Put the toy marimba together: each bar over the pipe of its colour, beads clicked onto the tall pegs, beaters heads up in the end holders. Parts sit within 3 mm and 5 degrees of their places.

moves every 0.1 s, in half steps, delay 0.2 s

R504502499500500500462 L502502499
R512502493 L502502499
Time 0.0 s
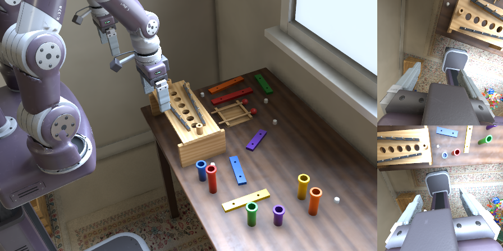C540 R460668477500600499549500413094e432559443 L414671564500600500548500412094e387561528

R529504485
R549514474500502500500
R565526466500504500500
R576538457
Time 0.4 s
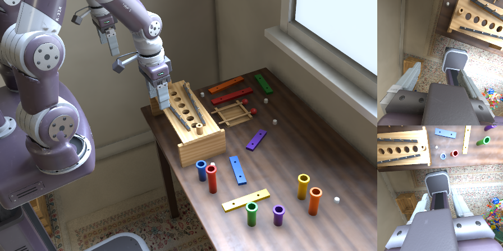C540 R464669475500600500548500412056e435560442 L413671564500600500548500412094e387561528

R584546452500502500500
R586552451498504499500
R584554451
R584554452499504498500
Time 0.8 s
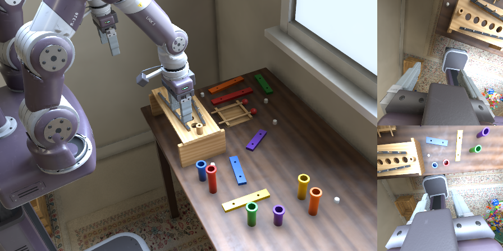C540 R480677465499600500546500411056e448566442 L414671564500600500548500412094e387561528

R586554453
R586556453501504498500
R586558453
R584560452499504498500
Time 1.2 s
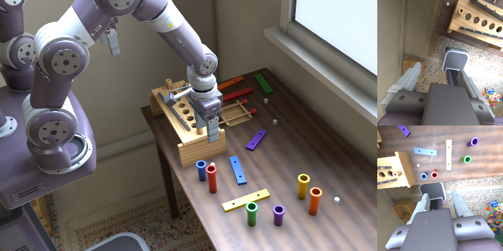C540 R497688455499600500544501410056e462575440 L414671564500600500548500412094e387561528

R583560454499504498500
R581560454499504498500
R583562454
R581564454499504498500
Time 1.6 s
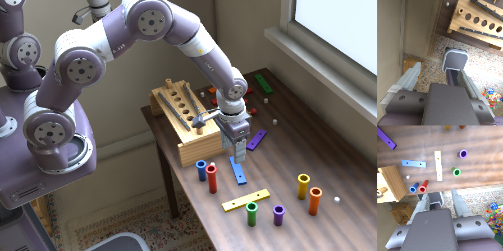C540 R513700446499600500542500409056e475588435 L414671564500600500548500412094e387561528

R581566456
R580568458501504498500
R578572457501504498500
R568568463
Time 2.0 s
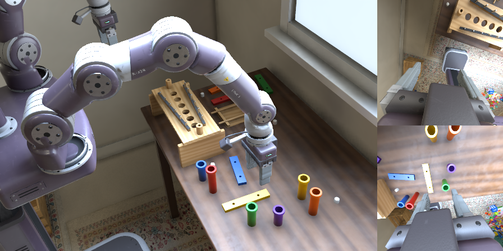C540 R529713436499600500540500408056e486605430 L414671564500600500548500412094e387561528

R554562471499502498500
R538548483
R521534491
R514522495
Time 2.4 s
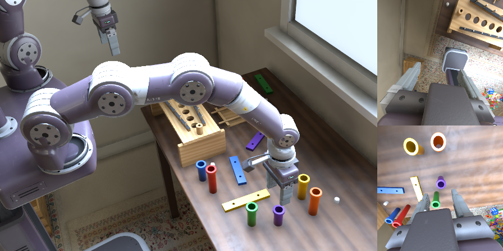C540 R539725430499600500538500407056e491622426 L414671564500600500548500412094e387561528

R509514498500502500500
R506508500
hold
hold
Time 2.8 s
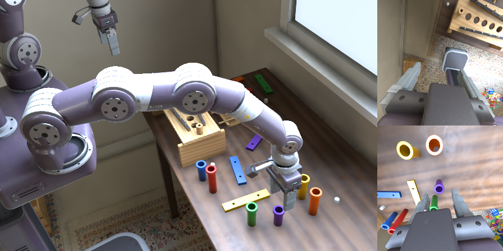C540 R540727430500600500537500407056e491625426 L414671564500600500548500412094e387561528

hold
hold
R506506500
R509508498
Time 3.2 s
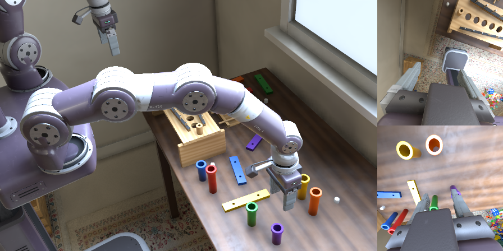C540 R540727430500600499537500407056e491625426 L414671564500600500548500412094e387561528

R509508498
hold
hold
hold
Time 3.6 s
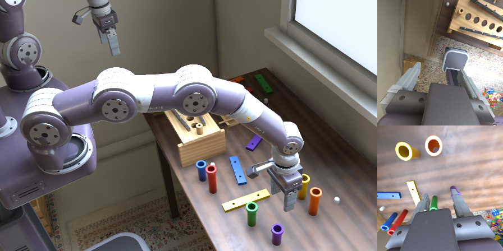C540 R541727430500600500537500407056e491626426 L414671564500600500548500412094e387561528

R502504486
R498506470
R492508452
R489510443
R489510443
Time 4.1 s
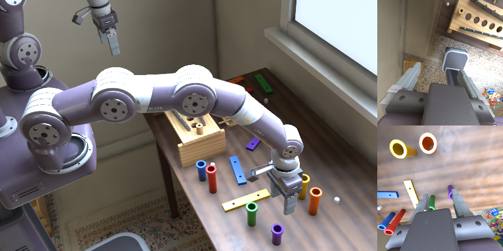C540 R539728424500600500537500407056e491624423 L414671564500600500548500412094e387561528

R490514454
R496516470
R500516484
R504514493
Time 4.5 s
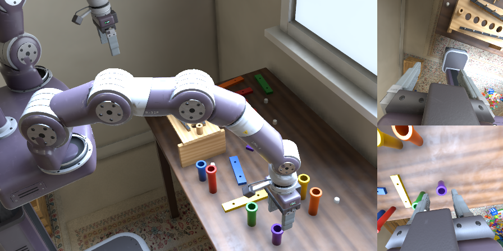C540 R536730415500600500537500407056e491623417 L414671564500600500548500412094e387561528

hold
hold
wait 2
R502516501
R499528502
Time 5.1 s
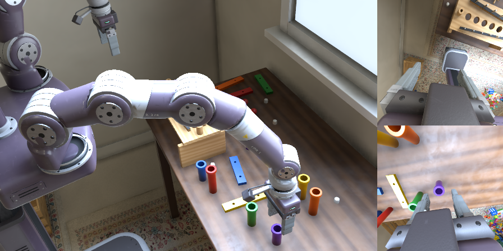C540 R536731414500600500537500407056e491624416 L414671564500600500548500412094e387561528

R499538502
R504540501
R504534501
R506524500
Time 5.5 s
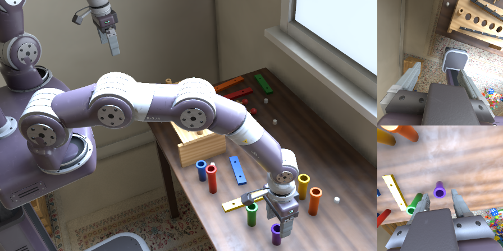C540 R535737414499600500537500407056e491630416 L414671564500600500548500412094e387561528

R504516499
R504512499
hold
hold
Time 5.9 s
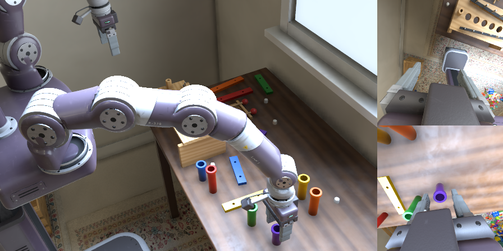C540 R535740414499600500537500407056e491632417 L414671564500600500548500412094e387561528

hold
R504504499500500500460
R504504499500500500460
R504506499500500500461
hold
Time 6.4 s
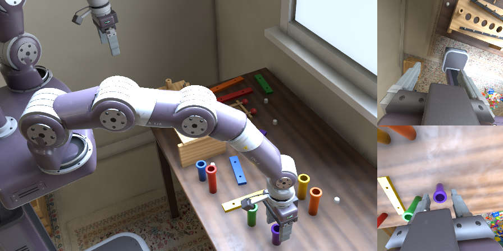C540 R535740414500600500537500407033e491632417 L414671564500600500548500412094e387561528

R504494499
R504474501
R500450506
R493430517
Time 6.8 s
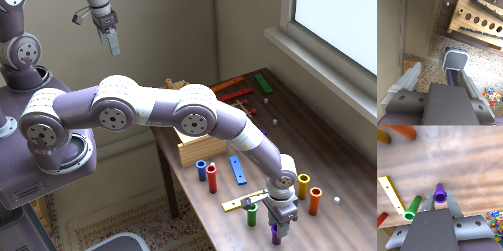C540 R535737414500600500537500407032e491629417 L414671564500600500548500412094e387561529

R485420533
R476420549
R467426566
R460436576
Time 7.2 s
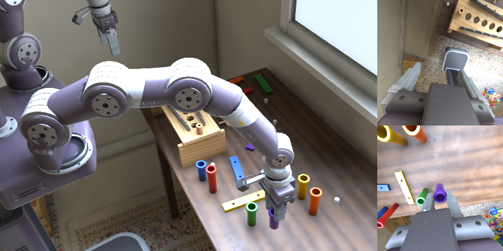C540 R532721421501600499537499407032e488612421 L414671564500600500548500412094e387561529

R456446583
R455456589
R452464591
R449468594
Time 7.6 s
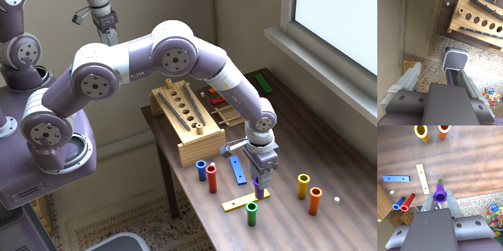C540 R523708438501600499537499407032e482598431 L414671564500600500548500412094e387561528

R449472596
R449476596
R449480596
R448484598
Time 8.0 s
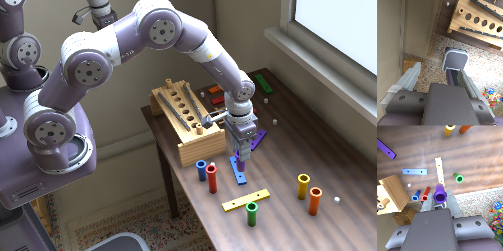C540 R512701457501600499537499407032e474590443 L414671564500600500548500412094e387561528

R448488598
R450488598
R450490600
R448494600
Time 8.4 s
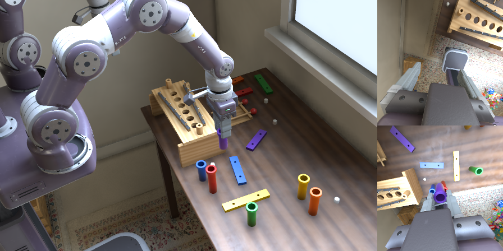C540 R501698477500600499537499407032e466587454 L414671564500600500548500412094e387561528

R446498599
R448498600
R451500594
R456504585
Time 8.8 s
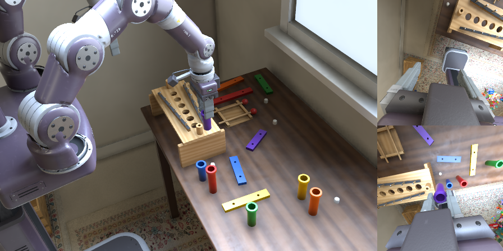C540 R490696498500600498537498407032e459588465 L414671564500600500548500412094e387561528

R464508569
R476512549
R488514530
R496516513
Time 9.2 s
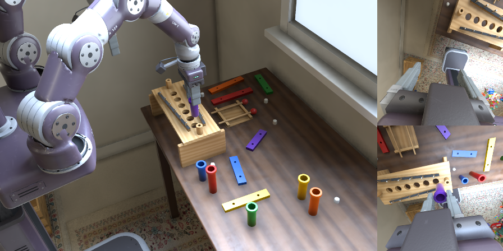C540 R482697513500600498537498407032e454592473 L414671564500600500548500412094e387561528

R501516504
R502516501502500501500
hold
R504508499
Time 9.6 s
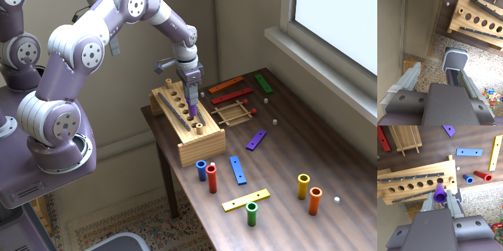C540 R481699514500600499537499407032e454594475 L414671564500600500548500412094e387561528

hold
hold
hold
hold
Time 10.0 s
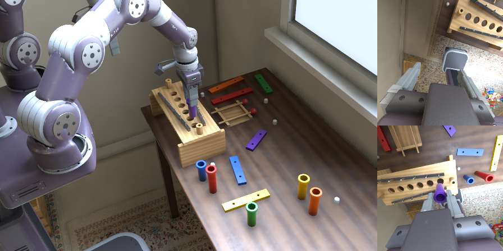C540 R481700514500600500537500407032e454594475 L414671564500600500548500412094e387561528

hold
R502502501
hold
R502502499
R502502499
hold
R504506499
R505522497
R508538494
R507540496
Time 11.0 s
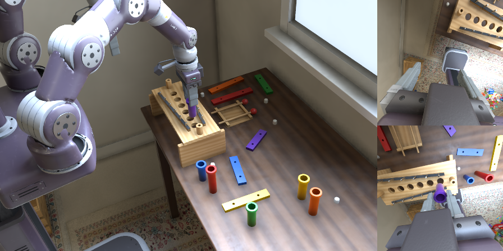C540 R481700514500600500537500407032e454595475 L414671564500600500548500412094e387561528

R505532497
R502524501
R502518501
R502516501
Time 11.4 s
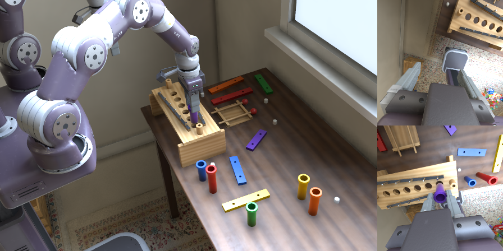C540 R482707513500600500537500407032e456599476 L414671564500600500548500412094e387561528

R502514499
R502514499
R502516501
R502524501
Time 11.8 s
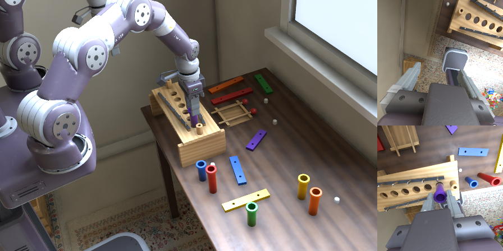C540 R482710514500600500537500407032e456601477 L414671564500600500548500412094e387561528

R502534501
R502550501
R502560501
R502552501
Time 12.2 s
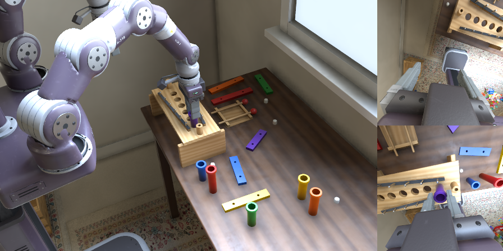C540 R481715514500600499537500407032e457606478 L414671564500600500548500412094e387561528

R504534501
R502520499
R502512499
hold
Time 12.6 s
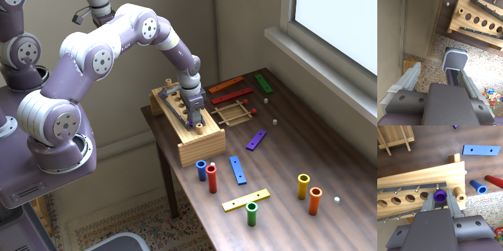C540 R481724514500600499537500407032e458612480 L414671564500600500548500412094e387561528

hold
hold
R502504499499500502510
R502504499499500502505
hold
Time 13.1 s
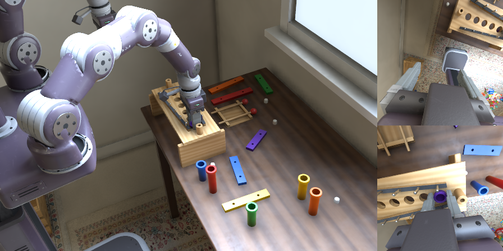C540 R481724514500600500537500407032e458613480 L414671564500600500548500412094e387561528

hold
R504496501
R504484501
R502466501
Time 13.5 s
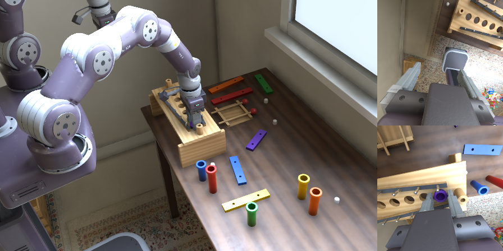C540 R481724514499600499537500407037e458612480 L414671564500600500548500412094e387561528

R502452501
R504444495500506500500
R507446483500516500500
R508458465500526500500
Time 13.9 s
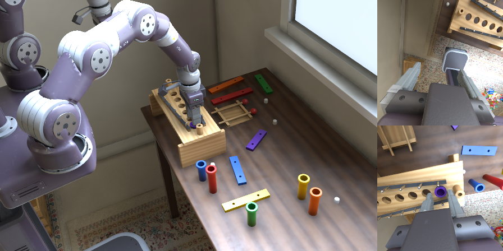C540 R481716514500600500537500407037e457604478 L414671564500600500548500412094e387561528

R510478442499534502500
R514494427499538502500
R515510421498538501500e512468472 Le490500499
R514524421498538499500
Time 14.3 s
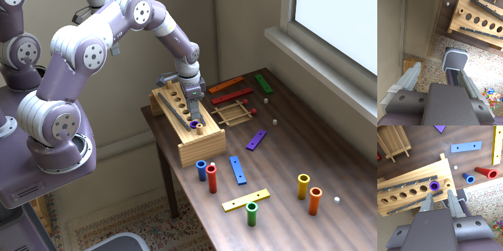C540 R482708505500600500517500402037e458596471 L414671564500600500548500412094e387561528

R512534425498538499500
R513540429500538500500
R512546433500538500500
R511550445500536500500
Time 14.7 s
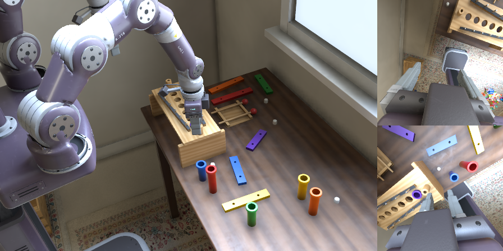C540 R485712489500600500490500401037e463595466 L414671564500600500548500412094e387561528

R509550461500530500500
R506540477498520499500
R503528488498512499500
R505518497500508500500
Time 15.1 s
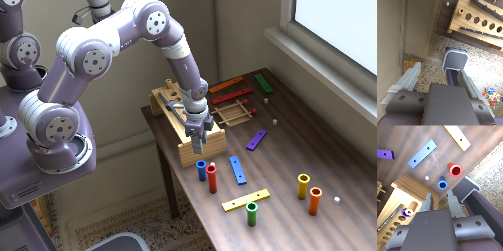C540 R486722479500600500466500406037e468601463 L414671564500600500548500412094e387561528

R504512499
hold
hold
hold
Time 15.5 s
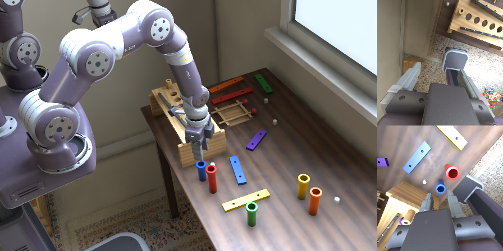C540 R486725478500600500462500408037e469603463 L414671564500600500548500412094e387561528

hold
R502514499500500500519
R501524498
R498536499
R498542499
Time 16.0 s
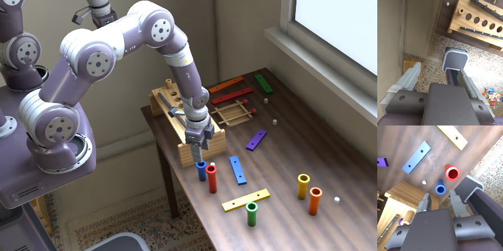C540 R486727478500600499462499408056e469605464 L414671564500600500548500412094e387561528

R500542500
R500538500
R502530501
R502522499
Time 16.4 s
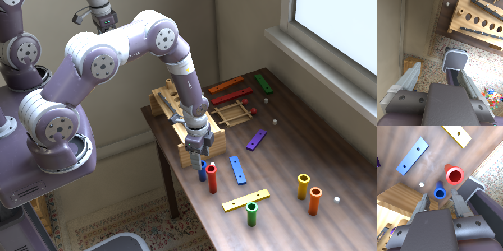C540 R485735478500600499462499408056e470612465 L414671564500600500548500412094e387561528

R504512499
R502510499
hold
hold
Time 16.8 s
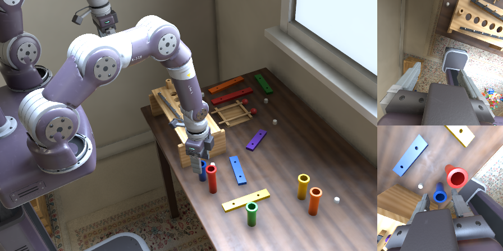C540 R485737478500600500462500408056e471614465 L414671564500600500548500412094e387561528

hold
R504502499500500500460
R504502499500500500460
R502504499499500502461
